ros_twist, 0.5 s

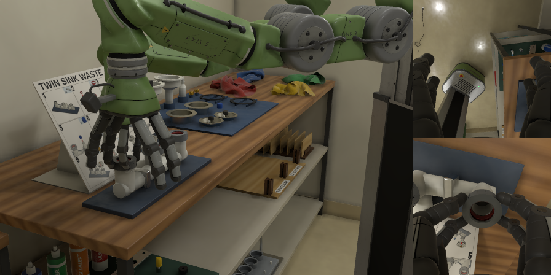R 652 -59 104, 0 0 -100, 51 86 0, 38, tips 19 -27 146, 18 27 146, -18 28 146, -18 -28 146. L 679 271 212, 0 0 -100, 62 -78 0, 126, tips 18 74 147, 18 -74 147, -18 -74 147, -18 74 147. Base. Camera 774 990 492, -28 -91 -31, -96 29 0

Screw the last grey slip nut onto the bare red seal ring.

right_twist: {linear: {x: 0.000, y: 0.000, z: -0.001}, angular: {x: -0.01, y: -0.01, z: -1.93}}
right_gripper: {position: 0.022}
right_thumb: {thumb_x: 0.000, thumb_y: 0.000, thumb_z: 0.000}
right_index: {index_x: 0.000, index_y: 0.000, index_z: 0.000}
right_middle: {middle_x: 0.000, middle_y: 0.000, middle_z: 0.000}
right_ring: {ring_x: 0.000, ring_y: 0.000, ring_z: 0.000}
left_twist: {linear: {x: 0.001, y: 0.000, z: -0.001}, angular: {x: 0.00, y: 0.00, z: 0.00}}
left_gripper: {position: 0.126}
left_thumb: {thumb_x: 0.000, thumb_y: 0.000, thumb_z: 0.000}
left_index: {index_x: 0.000, index_y: 0.000, index_z: 0.000}
left_middle: {middle_x: 0.000, middle_y: 0.000, middle_z: 0.000}
left_ring: {ring_x: 0.000, ring_y: 0.000, ring_z: 0.000}
cmd_vel: {linear: {x: 0.000, y: 0.000}, angular: {z: 0.000}}
